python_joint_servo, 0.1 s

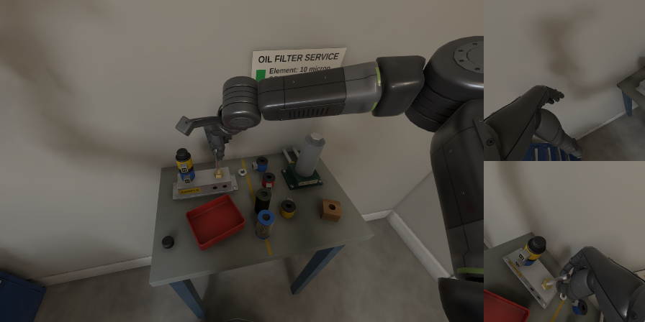R joints 119 28 -110 103 73 -58 66, 538 -46 939, -1 -1 -100, 96 29 -1, 3, tips 15 33 124, 16 59 126, 6 43 71, -10 40 63, -21 39 57. L joints 120 63 -64 94 85 -104 29, 468 369 1187, 0 0 -100, -100 0 0, 96, tips 15 12 123, 21 -106 124, 4 -106 125, -13 -107 122, -28 -104 102. Torso joints 217. Base. Head -12 38. Camera 135 -17 1306, 69 -17 -70, -21 -98 3
right.servo_j([2.077, 0.490, -1.928, 1.802, 1.277, -1.009, 1.159])
right.gripper.move(0.003)
right.move_thumb(0.015, 0.033, 0.124)
right.move_index(0.016, 0.059, 0.126)
right.move_middle(0.006, 0.043, 0.071)
right.move_ring(-0.010, 0.040, 0.063)
right.move_little(-0.021, 0.039, 0.057)
left.servo_j([2.096, 1.096, -1.118, 1.635, 1.475, -1.819, 0.503])
left.gripper.move(0.096)
left.move_thumb(0.015, 0.012, 0.123)
left.move_index(0.021, -0.106, 0.124)
left.move_middle(0.004, -0.106, 0.125)
left.move_ring(-0.013, -0.107, 0.122)
left.move_little(-0.028, -0.104, 0.102)
torso.move(0.217)
base.move(0.000, 0.000, 0.000)
head.move(-0.217, 0.663)

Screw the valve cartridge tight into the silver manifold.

right.servo_j([2.038, 0.564, -1.904, 1.743, 1.509, -0.813, 0.565])
right.gripper.move(0.000)
right.move_thumb(0.015, 0.035, 0.125)
right.move_index(0.016, 0.053, 0.125)
right.move_middle(0.006, 0.044, 0.074)
right.move_ring(-0.010, 0.040, 0.066)
right.move_little(-0.021, 0.039, 0.059)
left.servo_j([2.095, 1.098, -1.118, 1.636, 1.475, -1.818, 0.502])
